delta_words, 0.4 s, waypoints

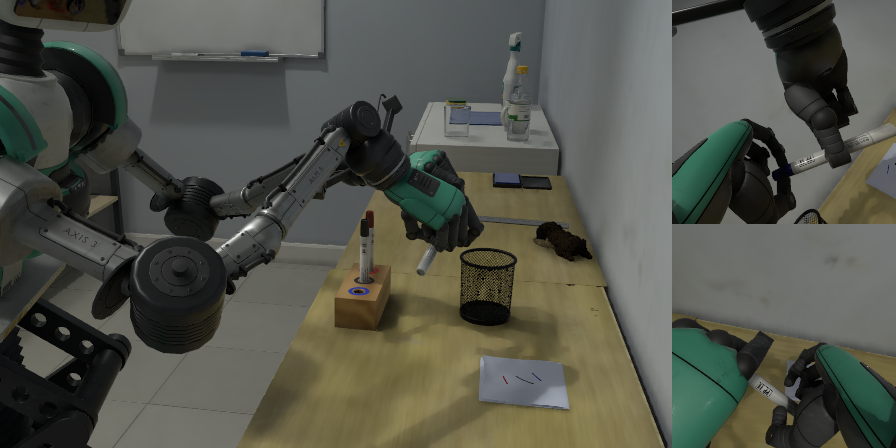R 150 356 1004, 16 92 37, 91 1 -41, 15, tips 17 25 107, 17 66 108, 7 44 71, -10 41 61, -22 40 56. L 176 327 1053, 69 68 -25, -52 70 48, 1, tips 16 -35 106, 20 -56 108, 7 -45 63, -10 -43 55, -22 -42 50. Base. Camera 1259, 0 31 95, 100 0 0

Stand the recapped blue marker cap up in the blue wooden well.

R left 6 up 37 near 15 open 1t499500499i500503500m500499504r500500503l500499504 L left 12 up 7 away 7 tipaway 5 ccw 2 tipright 1 close 1t501490494i500510493m500500501r500501500l501500500
